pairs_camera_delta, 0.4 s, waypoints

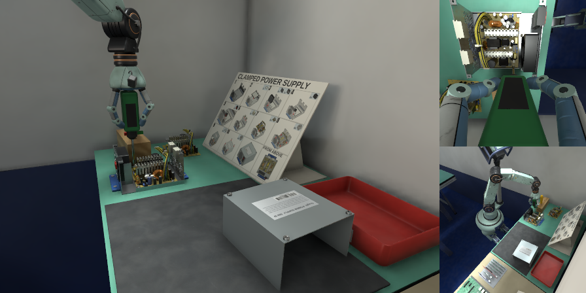R -246 -69 795, 0 96 29, -100 -2 9, 40, tips 0 -28 145, 26 16 145, -22 12 145. Base. Camera 330, 1 -95 -31

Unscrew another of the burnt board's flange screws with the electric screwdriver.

position x=+0 y=+6 z=+2 rotation rx=+0.0 ry=-0.1 rz=+0.1 grip=-15 thumb thumb_x=+0 thumb_y=+30 thumb_z=-14 index index_x=-35 index_y=-22 index_z=-22 middle middle_x=+33 middle_y=-19 middle_z=-23 | base forward=+0 left=+0 turn_left=+0.0
